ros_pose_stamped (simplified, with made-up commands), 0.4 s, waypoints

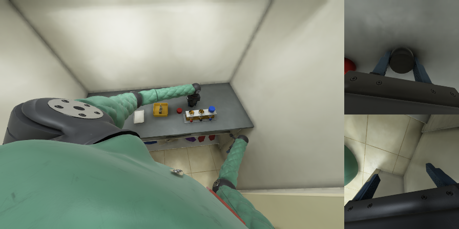R 732 -233 577, 0 0 -100, 95 -30 0, 110. L 809 277 814, 0 0 -100, 67 -74 0, 51. Base. Head 34 55. Camera 124 43 1677, 46 31 -83, 56 -83 0
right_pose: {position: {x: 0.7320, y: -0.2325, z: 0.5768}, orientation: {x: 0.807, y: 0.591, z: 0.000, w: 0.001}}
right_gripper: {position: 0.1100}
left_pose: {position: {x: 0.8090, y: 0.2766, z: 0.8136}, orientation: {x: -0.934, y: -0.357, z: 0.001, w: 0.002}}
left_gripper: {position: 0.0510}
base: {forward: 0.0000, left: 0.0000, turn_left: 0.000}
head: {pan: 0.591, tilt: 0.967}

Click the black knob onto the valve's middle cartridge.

right_pose: {position: {x: 0.7317, y: -0.2325, z: 0.5771}, orientation: {x: 0.807, y: 0.591, z: 0.000, w: 0.002}}
left_pose: {position: {x: 0.8018, y: 0.2655, z: 0.8667}, orientation: {x: -0.934, y: -0.357, z: 0.002, w: 0.001}}
left_gripper: {position: 0.0414}
